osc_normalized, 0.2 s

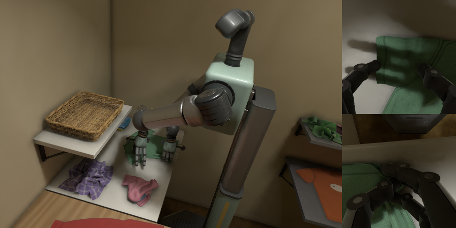R 277 -110 820, -1 2 -100, -9 100 3, 0, tips 0 -6 145, 23 -12 140, 0 10 148, -23 -10 140. L 467 -34 838, 17 19 -97, 65 -75 -3, 50, tips 0 35 145, 23 -101 131, 0 -33 146, -23 -103 129. Base. Camera 49 944 1833, 20 -82 -53, -94 -31 13

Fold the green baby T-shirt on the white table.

[0.000, 0.000, 0.000, 0.000, 0.000, 0.000, 0.99, 0.000, 0.000, 0.000, 0.000, 0.000, 0.000, 0.000, 0.000, 0.000, 0.000, 0.000, 0.000, 0.025, -0.035, -0.080, -0.015, -0.009, 0.000, 0.20, 0.000, 0.000, 0.000, 0.000, 0.000, 0.000, 0.000, 0.000, 0.000, 0.000, 0.000, 0.000, 0.000, 0.000, 0.000]
